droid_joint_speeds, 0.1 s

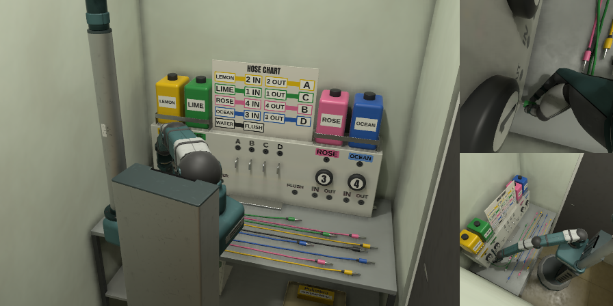R joints -44 91 35 32 152, 611 528 71, 37 74 -55, -6 -58 -81, 5, tips 17 29 124, 17 52 125, 6 46 63. Torso joints 820. Base. Camera -812 -524 1072, 80 40 -45, 45 -89 1

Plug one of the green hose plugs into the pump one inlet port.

[-0.01, -0.07, 0.12, -0.07, 0.03, 1.00, 0.000, 0.000, 0.000, 0.000, 0.000, 0.000, 0.000, 0.000, 0.000, 0.000, 0.000, 0.000, 0.00]
